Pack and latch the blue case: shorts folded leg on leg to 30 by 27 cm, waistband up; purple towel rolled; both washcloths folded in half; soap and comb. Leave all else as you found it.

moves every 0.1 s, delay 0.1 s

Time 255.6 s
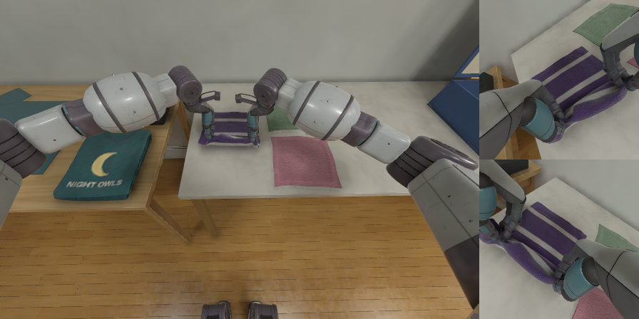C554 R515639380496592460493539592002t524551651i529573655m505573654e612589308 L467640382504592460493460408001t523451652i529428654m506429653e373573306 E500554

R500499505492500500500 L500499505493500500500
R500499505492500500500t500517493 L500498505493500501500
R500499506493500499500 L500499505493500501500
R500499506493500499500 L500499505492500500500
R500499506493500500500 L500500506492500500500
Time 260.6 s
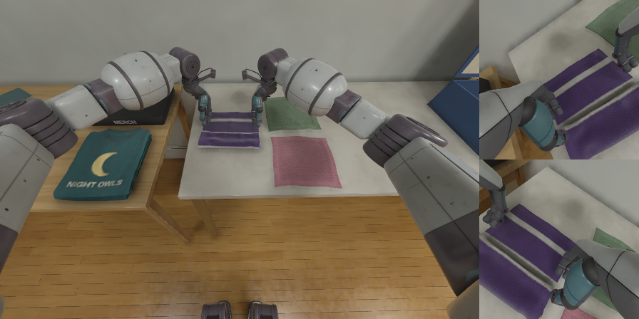C554 R521637403497586449493551586035t521530653i530586655m506586654e597582320 L461638403503586449493449414036t521470653i530414655m506413654e388569318 E500554

R500498499507500500500t500498500i500502500m500502500 L500499498507500500500t500502500
R499500497507500500500 L501499498507500500500
R499499497507500500500t500498500i500502500m500502500 L500499497507500500500t500502500i500499500m500499500
R499498497507500500500 L501499497506499500500i500499500m500499500
R499499496506500500500t500498500m500502500 L501500495506500500500i500498500m500498500
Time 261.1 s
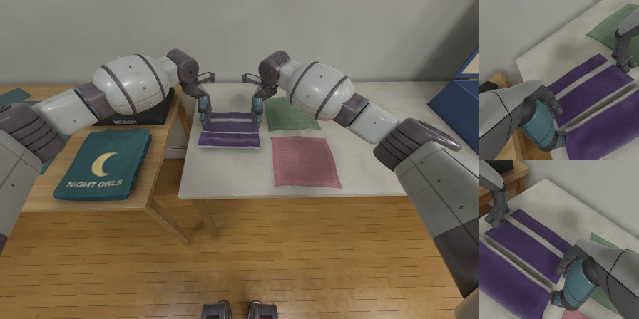C554 R521636402497591460493540591040t521528653i530589655m506589654e603583316 L461638403503591460493460409041t521473653i530412655m506412655e383569314 E500554

R498500495506500500500i500501500 L502500496507500500500
R499500495507500500500t500498500i500501500 L502500495507500500500t501501500i500498500
R498499494507500500500i500501500m500501500 L503499494507500499500i500499500
R497499494507500500500t500498500i500502500m500501500 L502499493507500500500t500502500i500498500m500498500
R497500493506500500500m500501500 L502499493506500500500i500499500m500499500
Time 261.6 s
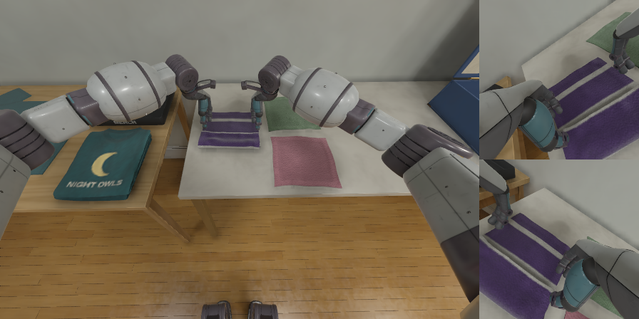C554 R520636400497596471493529595044t521526653i530590655m506591654e608584313 L462637401503596471493471404044t522474653i530409655m506410655e377570310 E500554

R497500493506500500500t501498500i500502500m500502500 L503500493506500500500t500502500i500498500m500498500
R497500493506500501500 L503500493507500500500i500499500
R496500492507500501500t500498500i500502500m500502500 L504501491507500500500t500502500i500498500m500498500e490500492
R497499491507500500500i500501500 L504500491507500500500i500499500m500499500
R497499491507500500500t500498500i500502500m500501500 L503499491506500500500t500502500i500498500m500498500
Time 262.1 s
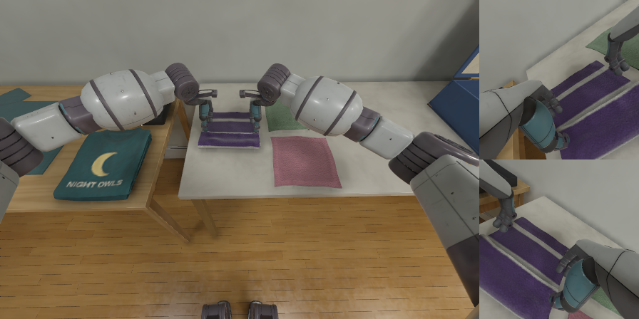C554 R518636397496598482493517598049t521523653i530593655m505593655e612586309 L464638397503598482493483402049t521476653i530407655m505407655e373571306 E500554

R496499491507500500500i500501500m500501500 L504499490506500500500i500499500m500499500
R496501490506500500500t500498500i500502500m500502500e507502494 L504500490506500500500t500502500i500498500m500498500
R496500490506500500500i500501500e507501494 L504500489507500500500i500499500m500499500
R496500490506500500500t500498500i500501500 L504501490506500500500t500502500i500499500m500498500
R495500490506500500500i500501500m500501500 L504501490505500500500m500499500
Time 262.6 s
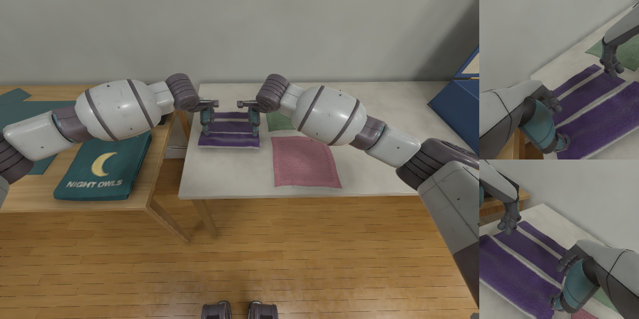C554 R516636393496600494493506600053t521521653i530595655m505595655e616588306 L465637393503600494493494400053t521479653i530405655m505405655e369573302 E500554

R497500492504500500500 L503500492504500499500i500499500
R498500495503500500500 L502500494503500499500
L501500498502500500500
hold
hold
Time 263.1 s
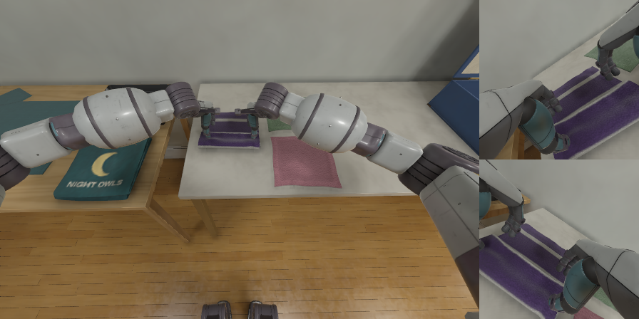C554 R515636390497600500493500600055t521520653i530596655m505596655e618590304 L467637390503600500493500400055t521480653i530404655m505404655e367574300 E500554

hold
hold
R500500499 L500500499
R500500498 L500500497 B502500500
R500500495 L500500495 B504500500
R501500494 L500500494 B506500500
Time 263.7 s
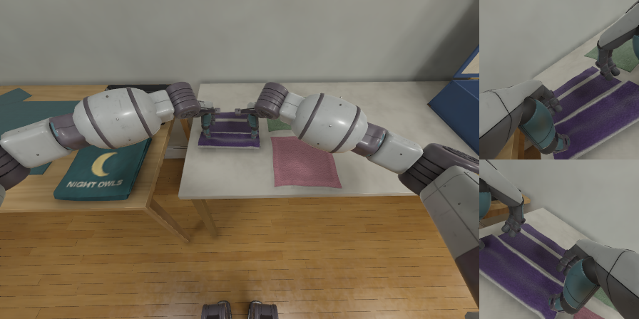C554 R515636390497600500493500600055t521520653i530596655m505596655e618590304 L467637390503600500493500400055t521480653i530404655m505404655e367574300 E500554

R501501492 L500501493 B508500500
R500501490 L500501490 B511500501
R500500488 L501500488 B513500501
R500501487 L501501487 B514500501
R500500486 L501501486e495497496 B515500500
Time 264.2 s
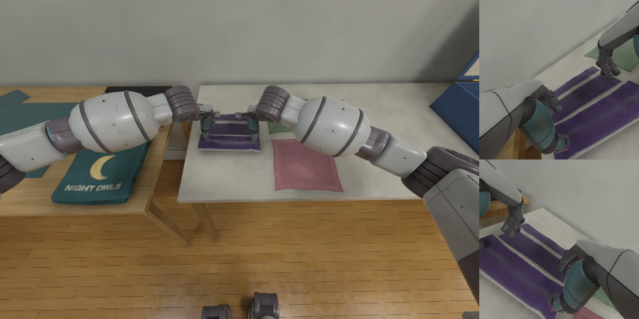C554 R515636385496600500493500600055t521520653i530596655m505596655e620591302 L467637385503600500493500400055t521480653i530404655m505404655e365575298 E500554

R501501484 L500501484 B515500500
R501499483e507498495 L500499484 B516500500
R501500483e507499495 L501500483 B517500501
R500499483e506499496 L501500483 B518500501
R500501483 L500502483 B517500501
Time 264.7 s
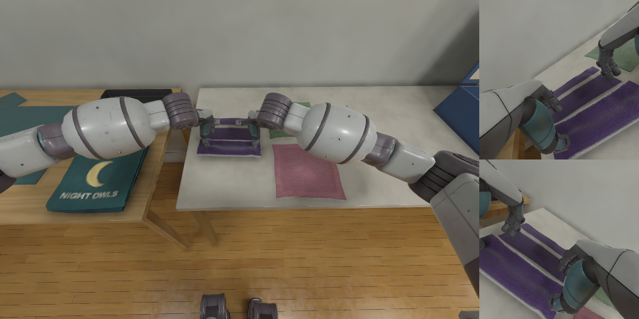C554 R515635377496600500493500600055t521520653i530596655m505596655e623591299 L467637377503600500493501400055t521480653i530404655m505404655e362574295 E500554

R501501484 L500501484 B516500500
R501499484 L501499485 B516500500
R501500485 L501499485500501500500 B515500500
R500500486 L501500487 B514500501
R500501488 L500501488 B512500501
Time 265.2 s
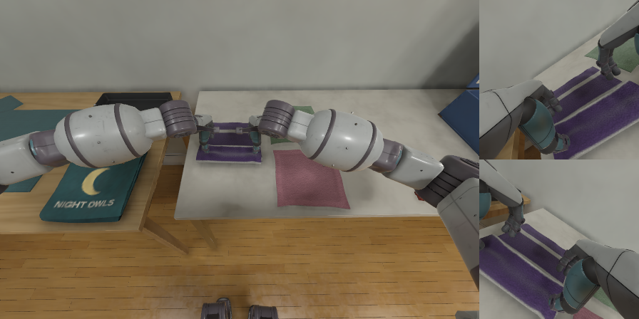C554 R516635369496600500493500600055t521520653i530596655m505596655e625592296 L467637369503600500493500400055t521480653i530404655m505404655e360575292 E500554

R500499490 L500500490 B510501500
R500499492 L500499491 B508501500
R500500494500501500500 L500499493 B506500500
R500500496 L500500496 B504500500
hold
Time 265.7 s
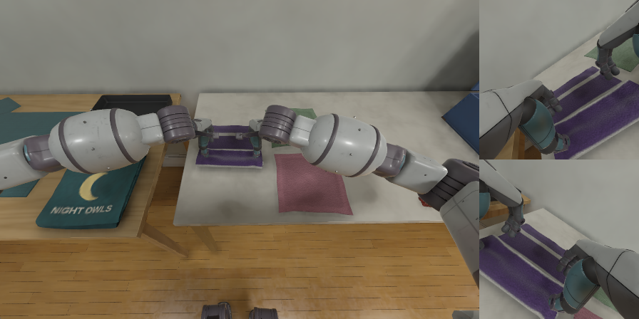C554 R516636364496600500493500600055t521520653i530596655m505596655e627593294 L468637364504600500492500400055t521480653i530404655m505404655e358575290 E500554

R501500499
hold
hold
hold
hold
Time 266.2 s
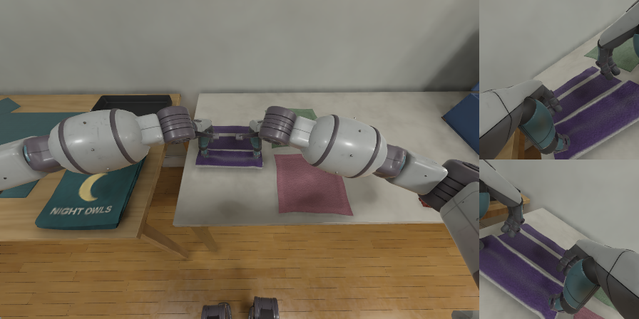C554 R516636364496600500494500600055t521520653i530596655m505596655e627593294 L468637364503600500492500400055t521480653i530404655m505404655e358575290 E500554

R500501497501500500500 L500501498501500500500
R500501494m500499500 L500501495i500501500
R500502489502500500500 L500503491502500500500
R499503487503500500500t500501500 L500503490503500500500t500499500m500501500
R499506486504500500500i500499500 L499506488504500500500
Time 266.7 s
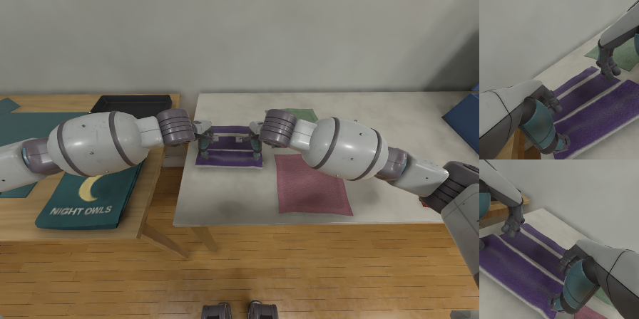C554 R516636361496600501494498600055t521520653i530596655m505595655e627593292 L468638362504600501492502400055t521480653i530405655m505404655e358576288 E500554

R499507486504500500500t500502500i500498500m500499500 L499507488504500500500
R499508486504500500500t500503500 L499508489504500500500t500499500i500501500m500501500
R499508488504500500500t500501500m500498500 L500508491504500500500t500498500i500502500m500502500
R500508490505500500500t500502500i500498500 L500508492505500500500t500496500i500503500
R500509491505500500500t500506499i500496499m500498499 L500509493505500500500t500499500i500502500
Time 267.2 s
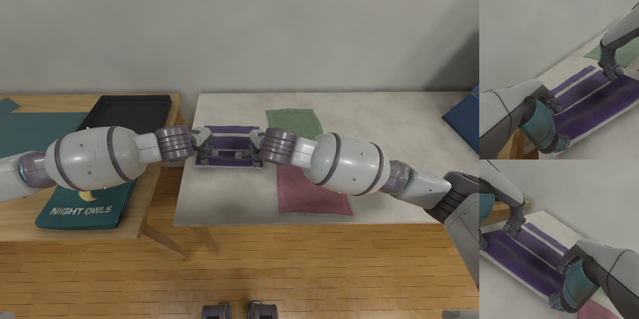C554 R515639355496600509494491599051t521522653i530594655m505594655e629597288 L467641357504600509492509401052t521478653i530406655m505406655e356579284 E500554

R500509493504500500500t500501500i500499500m500499500e503503494 L500510494504500500500t500499500
R500510495503500500500 L500510496504500500500
R500510498503500500500 L500511498
R500512499 L500512499e501503499
R500511500 L500511500
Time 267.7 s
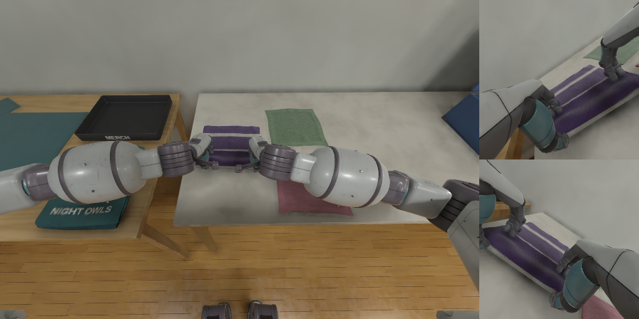C554 R515644352496599515494484599048t521524653i530593655m505592654e630600284 L467646355504599516492516402049t521476653i530408655m505407655e355583281 E500554

R500511500 L500510501
R500510500 L500509500
R500507500 L500507500
hold
L500503500500500500500
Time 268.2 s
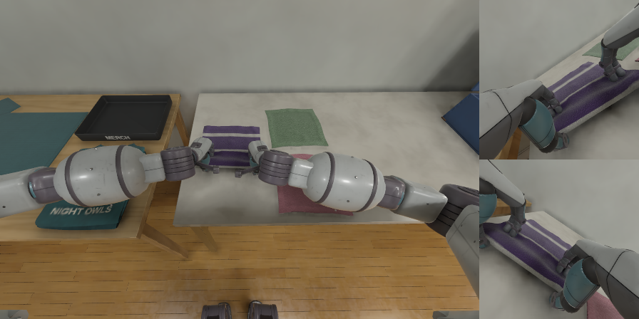C554 R515649352496599516494483598048t521524653i530593655m506592654e630602283 L467650355504599516492516402049t521476653i530408655m505407655e356584280 E500554

Lm501500500
Rt500499500m501500500 Lt500501500
Li500499500m501501500
Rt501500500i500499500 Lt500499500i500501500
R500503501t500505500i500496500m500498500 Lt501494499i500504499m500502499
Rt501511499i500492499m500496500 L500503501t501488498i500508499m500504499
Rt501517497i500488498m500494499 Lt501486498i500509499m500505499
R500503501t501514497m500494499 L500501501t501483496i500512498m500507499
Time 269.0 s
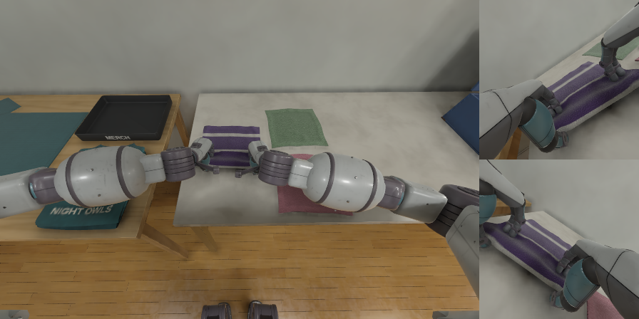C554 R515649353496599517494483598042t522528653i530590655m506592654e630602283 L467650355503599516492516402041t522471652i530410654m506408654e356585280 E500554

R500502501t499493502i500502501m500499501 L500501501t501487497i499511498m500507499
R500502501t499490502i500503501m500500501 Lt500490498i499510498m500507499
R500502501t499495502i500501501m500501501 L500502502t499498500i500505499m500504500
R500502502t500508498i500495499m500499500 L500502502t499500501m500504500
R500502503t501515497i499491498m500497500 L500503502t499503501i500501500
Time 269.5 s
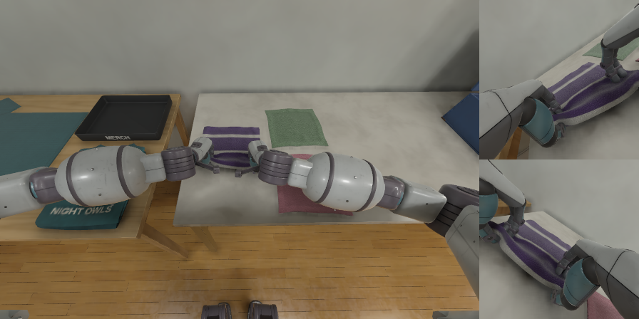C554 R515649353496599517494483598036t521530653i530586654m506588654e630602283 L467650356504599516492516402016t523455650i529421653m506416653e356585281 E500554

R500502503t501516496i499490497m500496499 L499503502t499501501i500502500
R500502502t502517495i500487497m500495499 L499502502t499502501i500501501m500501501
R501503502t501514496m500495499 L499502502t500496499i500503500m500503500
R501503503i500491498m500495499 L500503503t500493498i500505499m500503500
Rt500509498i499490498m500495500 L500503503t501488497i500508498m500505499
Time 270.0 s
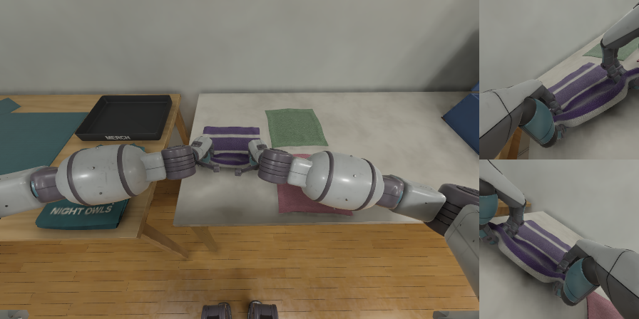C554 R515649354496599517494483598012t524548649i530578653m506583653e630602283 L467650357504599516492516402016t523458651i530424653m506419653e356585281 E500554

R500503503t500510497m500495499 L499503503
Ri500489497m500495499 Lt501487496i500509498m500505499
R501504503t500511496i500488496m500495499 L499503503t501486495i500510497m500505499
Rt500512496 Lt501485495m500505499
R501504503m500495499 L499503503i499510497m500505499
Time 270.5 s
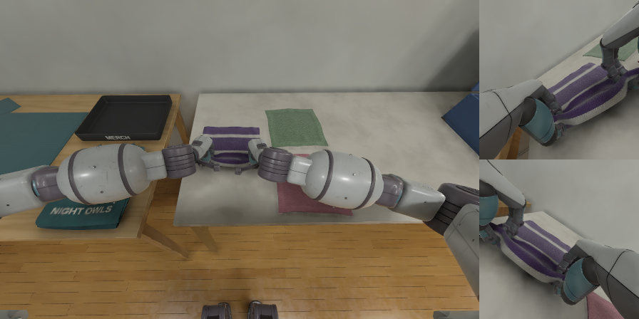C554 R515648355496599517494483598009t524548650i530577653m506580652e629602284 L468650358504599516492516402010t523455651i530426653m506423653e356585282 E500554

R501504503 L499503503t501484495
R501504504 L499503504
L499503504i500511497m500505499
R501504503 Lt501483495
R501504503i500488497 L499503503i500512496
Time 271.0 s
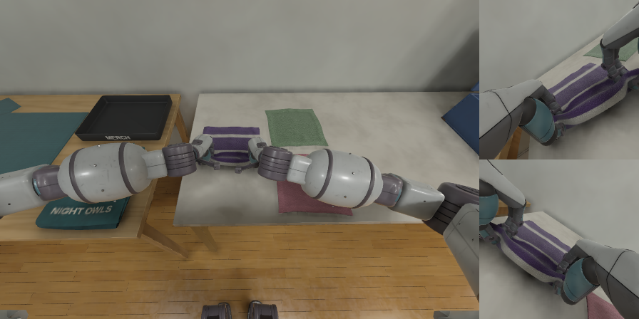C554 R515648356496599517494483598008t524548650i529577653m506578652e629602284 L468650359504599516492516402009t523455651i529426653m506425653e357585282 E500554

R501504504 L499503503t501482494m500505498
Rt500513496 L499504504i500513496m500506498
R501504503i500488496m500497499 L499504504
R501504503m500496499
Rt500514495i500487496 Lt501481494
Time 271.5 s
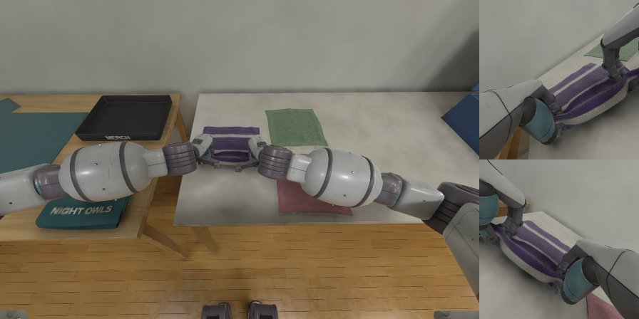C554 R515648357496599517494483598008t524548650i530576654m506577652e629601285 L468650360504599516492516402008t523455652i530427654m506426653e357585282 E500554

R500504502 Lt501481493
hold
Li499513495m501506498
Rt500515495
hold
Rm500496499
hold
L499503502
R500503502498500499500 L499502503499500500500
R500502503497500499500 L499501504497500500500
R500500505495500500500e500493507 L499499505495500500500
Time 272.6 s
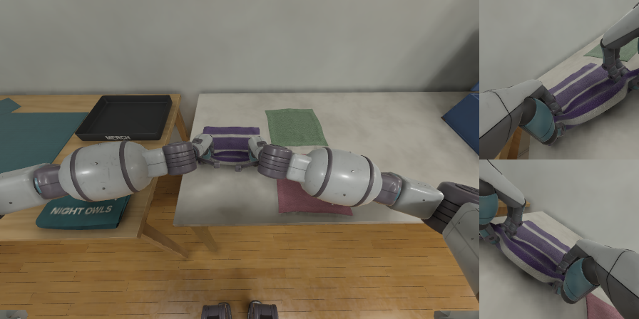C554 R515648357496599516494484598008t524548651i530576654m506576653e629601285 L467650360504599516492516402008t522455652i529427654m506426653e357584283 E500554

R501498505494500500500i499486496 L499497506494500500500
R501495506493500500500 L500495506493500500500
R500494506492500500500t500516494m500496499 L500494506493500500500e503489511
R500493507492500500500 L500493506492500500500
R500493506492500500500m500496499 L500493506492500501500
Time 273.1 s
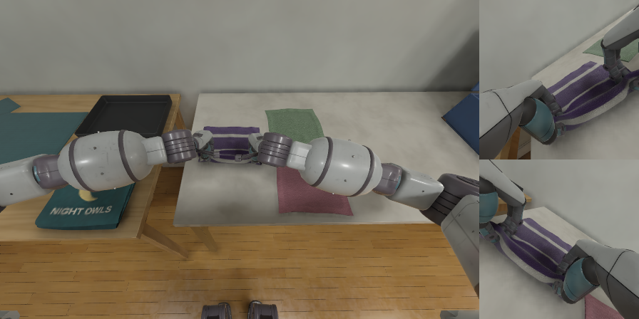C554 R515646359497600506494494600007t523547651i529575654m506576653e628598289 L467648361504600506492506400007t522454652i529428653m506427653e358581286 E500554

R500494506492500500500t501517494i500486495 L500493506492500500500
R500493506493500500500m501496499 L500493505492500500500t502481493
R500493506493500500500 L499493505492500500500
R500494505492500500500t500518494 L500494505492500500500
R500494506492499500500 L500495506493500500500
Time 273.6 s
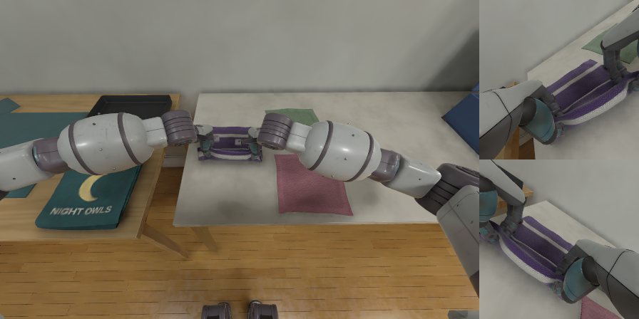C554 R515643361497600493494507600007t524547652i530574654m506574653e626595293 L467644363503600492492492401007t522455652i529428653m506427653e360577290 E500554

R500495506492500500500m500496499 L500495506493500500500
R500496506492500500500t500519493i500486495e496492510 L500496505492500500500
R500496506493500500500m500495499 L500495505492500500500i500512496
R500496506493500500500i500485495 L500496506492500500500
R500497505492500500500 L500497506493500500500
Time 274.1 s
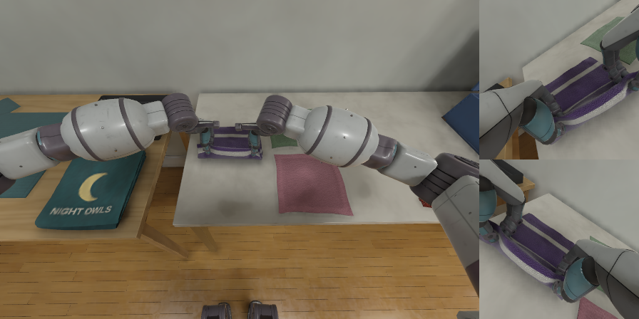C554 R515640363497598479494520598006t524547652i530574654m506574653e623591298 L467642365504598479492479402006t522455652i529428653m506428653e362574295 E500554

R500496505492500500500 L500497505492500500500
R500496506493500500500 L500496505492500500500e507493510
R500497505493500500500t500520492 L500496505492500500500
R500497505492500500500m500496498 L500497505493500500500
R500498505492500500500 L500498504493500500500t502480493
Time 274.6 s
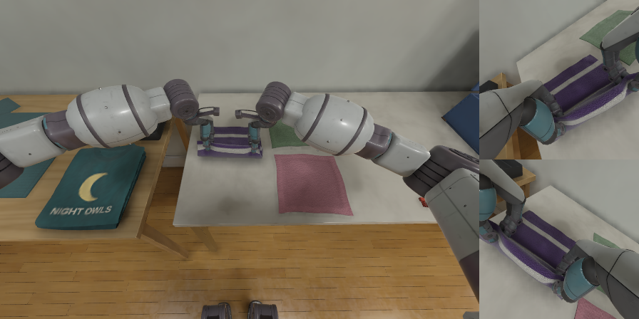C554 R515638365496594467494533594006t524547652i530573654m506573653e620590302 L467640368504594466492467406006t522455652i530429653m506428652e366572299 E500554

R500497506492500500500 L500497505492500500500
R500497506493500500500 L500497506492500500500
R500498506493500500500 L500497506492500501500i500512496
R500499506492500500500 L501498505492500500500
R500499506492500500500 L500498506492500500500m500505499
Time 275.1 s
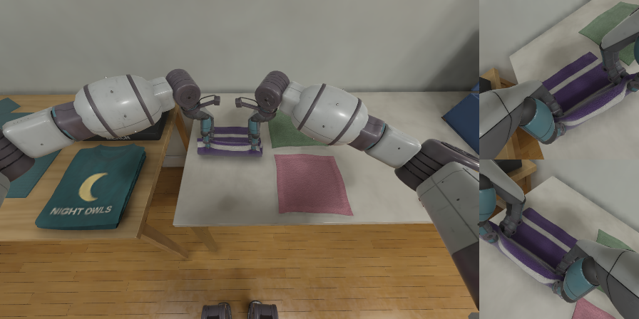C554 R515637368496589454494545589006t524546652i530573654m506573653e615589306 L467638370503589454493454411006t522455652i530429653m506428652e370571304 E500554

R500499507493500500500 L500499507493500500500t502479492
R500499507493500500500 L500499507493500500500
R500500508492500500500 L500500507493500500500i499512496
R500501509492500500500 L500501508492500500500
R500503511493499500500 L500503510492500500500t502478492
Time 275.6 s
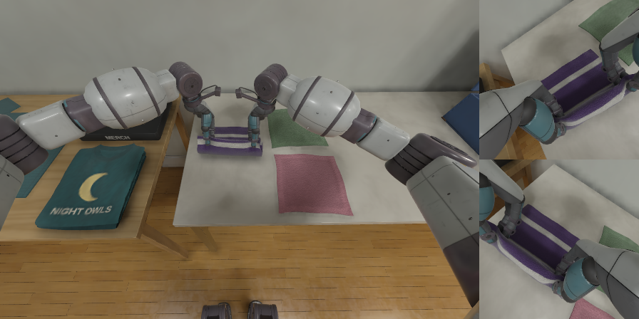C554 R516636371496582443494557582006t524546652i530573654m506573652e610588310 L467637373504582443493443418006t522456653i530430653m506429653e375571308 E500554

R500504512493500500500 L500505512492500501500
R500505514492500500500e485496511 L501506514493501501500
R500506515493500500500e483495511 L501507515493500500500e518499513
R501508516494500500500 L500508515493500500500
R500510515494500500500 L499508515494500500500
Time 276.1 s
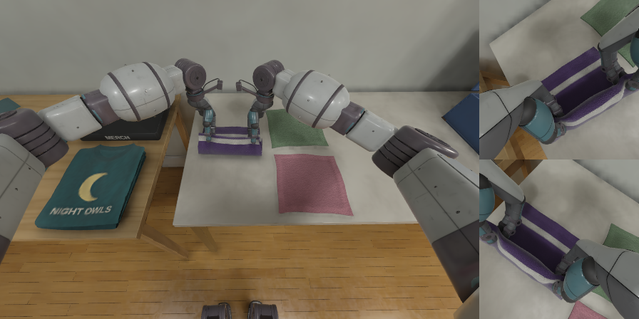C554 R516637377496573432493568573006t524546652i530573654m506572652e603586315 L468639378503574432493433426006t522456653i530430653m506429653e384572314 E500554

R500512514495500500500 L500511514496500500500
R499512513 L500512513498500500500
R500510511499500500500 L500510510499500500500
R500508508 L500508507499500500500
L500504504
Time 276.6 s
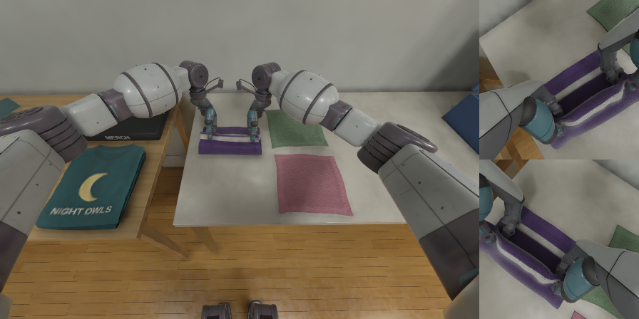C555 R515643383496568427493573568006t524546652i530572654m506572652e595587318 L468644385503568427492428432006t522456653i530430653m506429653e392574318 E500554

hold
hold
hold
hold
Rt500518493i499488496m500497499 Lt501480493i499510496
